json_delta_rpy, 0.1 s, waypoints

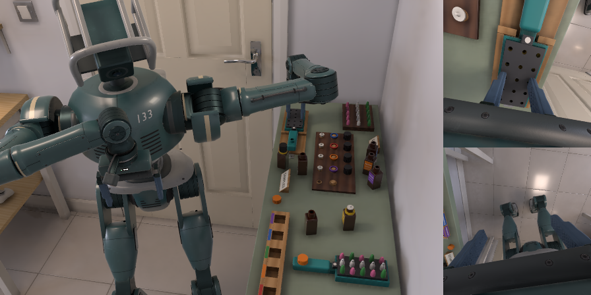R 289 17 241, 0 0 -100, 0 -100 0, 110. L -242 547 46, -2 1 -100, -32 -95 0, 38. Base. Camera 1060 186 952, -79 5 -61, 12 99 -7

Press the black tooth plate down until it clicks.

{"right": {"position": {"x": -1.3, "y": 2.7, "z": 1.1}, "rotation": {"roll": -0.2, "pitch": -0.1, "yaw": 0.0}}, "left": {"position": {"x": 0.9, "y": 0.6, "z": 9.0}, "rotation": {"roll": 0.0, "pitch": -0.3, "yaw": 0.1}}, "base": {"forward": -0.2, "left": 0.0, "turn_left": 0.0}}
